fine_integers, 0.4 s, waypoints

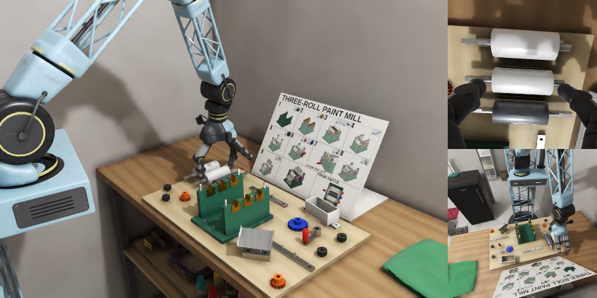R 619 242 71, -3 13 -99, 98 21 0, 102, tips 0 -64 176, 30 124 157, 0 62 178, -30 122 159. Base. Camera 84 -971 720, 39 83 -41, 89 -45 -6
61861,24162,7096,-19104,-23593,-1195,10219,0,-6378,17606,3034,12423,15683,0,6171,17792,-3034,12214,15930,0,0,0

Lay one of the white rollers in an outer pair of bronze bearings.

61886,24161,6484,-19117,-23595,-1207,10276,0,-6403,17593,3034,12378,15711,0,6210,17790,-3034,12600,15544,-6,1,0
